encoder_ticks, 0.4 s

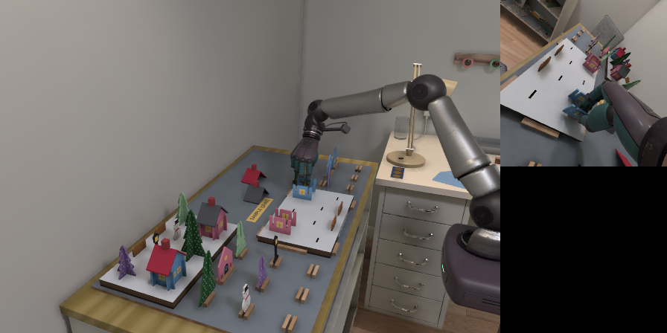R joints 36 45 20 65 25 84 -114, 576 -121 74, 3 6 -100, 5 100 6, 0, tips 15 37 124, 23 51 125, 6 51 125, -10 43 56, -22 42 51. Torso joints 542. Base. Camera 282 1044 631, 36 -85 -39, -92 -39 0
2459,2562,2270,2791,2334,3005,749,0,15,37,124,23,51,125,6,51,125,-10,43,56,-22,42,51,542,0,0,2048

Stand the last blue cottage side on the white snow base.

2460,2572,2270,2804,2332,2985,737,0,18,53,118,21,41,121,5,44,121,-10,43,56,-21,42,51,542,0,0,2048
